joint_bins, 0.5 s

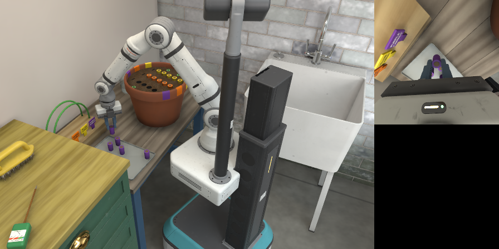R joints -28 31 110 0 39 52, 504 236 93, 0 0 -100, -41 -91 -1, 22. Torso joints 387. Base. Camera -576 920 1046, 52 -60 -61, -75 -67 1

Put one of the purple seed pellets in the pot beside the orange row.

143 90 115 128 179 113 30 128 128 128 128
